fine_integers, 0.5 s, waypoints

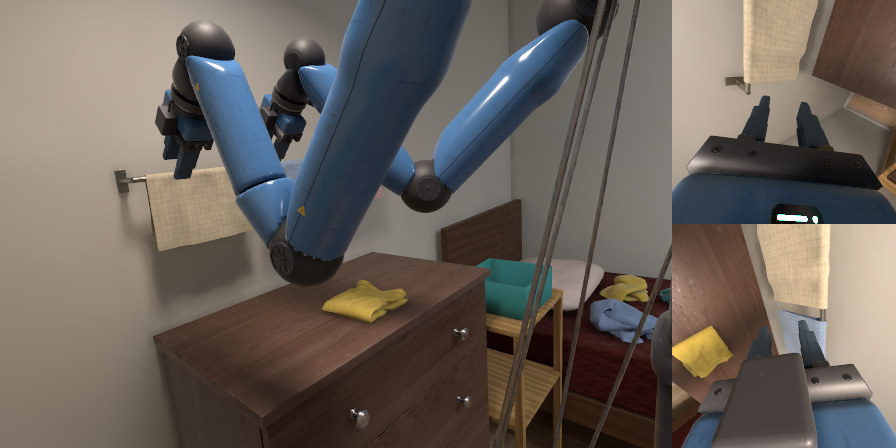R 596 57 573, 69 0 -72, 72 0 69, 40. L 590 257 574, 74 0 -67, -67 0 -74, 39. Base. Camera -98 546 558, 71 -69 -18, -71 -70 -10
59562,5733,57280,17791,17717,7091,4037,59008,25749,57388,-17234,17313,-7664,3942,0,0,0

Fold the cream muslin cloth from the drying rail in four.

69282,5280,58866,18749,18770,5864,4037,69275,25291,59054,-18670,18756,-5942,3942,0,16,4
